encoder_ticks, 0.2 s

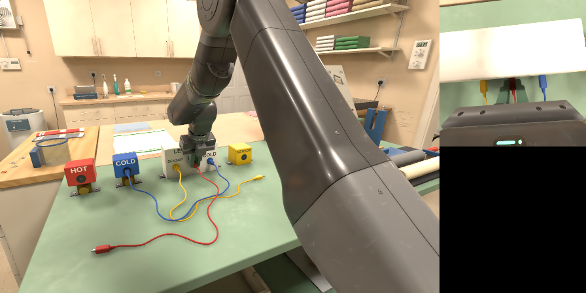R joints -17 53 66 -2 38 5, 747 143 935, 39 10 -91, 25 -97 0, 13. Torso joints 471. Camera -8 189 1260, 93 -17 -33, -18 -98 0
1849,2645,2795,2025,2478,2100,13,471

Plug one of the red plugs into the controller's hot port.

1849,2645,2795,2024,2478,2100,32,471
